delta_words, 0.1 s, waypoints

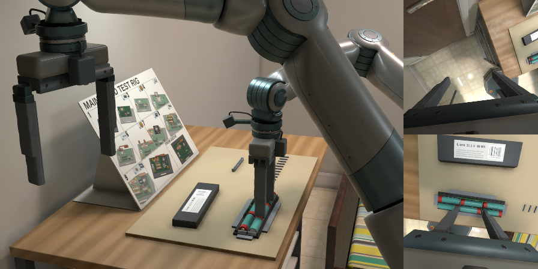R 138 554 1162, 0 100 0, 33 0 94, 73. L -194 292 765, 0 100 0, 59 0 81, 128. Base. Camera 599, 0 32 95, 100 1 0

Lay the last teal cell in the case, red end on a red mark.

R left 5 up 12 cw 1 open 1 L right 1 up 1 tipaway 0 B500500500
